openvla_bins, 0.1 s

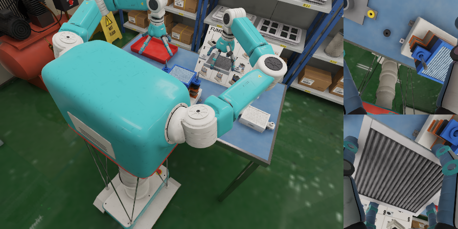R 235 -258 956, -7 61 79, -70 -59 39, 126, tips 0 -75 121, 62 0 125, 0 70 122, -61 0 125. L -74 -328 965, -7 61 79, 72 -52 46, 126, tips 0 87 114, 102 0 102, 0 -101 104, -101 0 104. Base. Camera 836, 6 -61 -79

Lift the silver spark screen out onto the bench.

138 136 140 128 128 128 236 128 128 128 128 128 128 128 128 128 128 127 128 145 136 123 128 128 128 255 128 128 128 121 128 134 128 136 133 135 128 134 128 128 128
